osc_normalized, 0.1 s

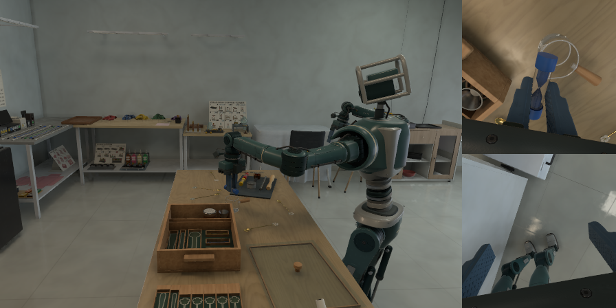R 372 -376 1164, 21 11 -97, -19 -97 -15, 110. L 430 497 1086, 1 0 -100, -17 -99 0, 17. Base. Camera -416 1499 1577, 63 -74 -25, -76 -65 2

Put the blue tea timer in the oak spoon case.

[0.000, 0.000, 0.000, 0.000, 0.000, 0.000, -1.00, -0.081, 0.129, -0.001, -0.002, 0.001, 0.137, 0.80, 0.000, 0.000, 0.000]
